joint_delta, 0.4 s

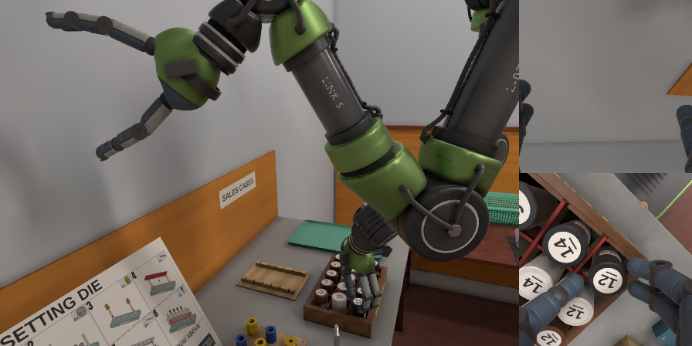R joints -56 -2 82 -38 -88 -76, 326 25 74, -3 1 -100, -71 70 3, 39, tips 0 -29 145, 12 27 147, -12 28 146. L joints 27 14 137 0 -108 0, 559 469 600, 88 46 -13, -11 -6 -99, 126, tips 0 75 145, 12 -74 147, -12 -74 147. Torso joints 813. Base. Camera 201 748 604, 44 -86 -28, -90 -44 -6

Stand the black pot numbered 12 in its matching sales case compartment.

R577438704492436353550t500475500i500525500m500525500 B500500500
